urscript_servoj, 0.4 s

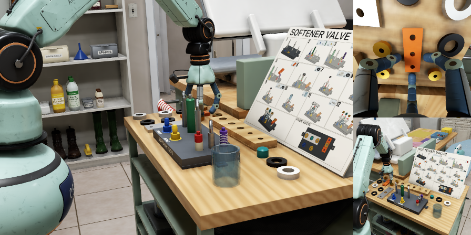R joints -34 43 84 -6 48 -34, 468 324 15, 0 0 -100, 32 95 0, 50, tips 0 -33 146, 29 17 146, -28 16 146. Torso joints 286. Base. Camera 174 -890 340, 16 95 -26, 98 -19 -5
servoj([-0.5906, 0.7447, 1.4619, -0.0984, 0.8312, -0.5927])
rq_move(165)
set_thumb([0.000, -0.033, 0.146])
set_index([0.029, 0.017, 0.146])
set_middle([-0.028, 0.016, 0.146])
set_torso([0.286])
set_base([0.000, 0.000, 0.0000])

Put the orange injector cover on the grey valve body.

servoj([-0.5920, 0.7447, 1.4630, -0.0991, 0.8290, -0.5911])
rq_move(198)
set_thumb([0.000, -0.022, 0.146])
set_index([0.019, 0.011, 0.146])
set_middle([-0.018, 0.010, 0.146])
set_base([0.000, 0.000, -0.0001])
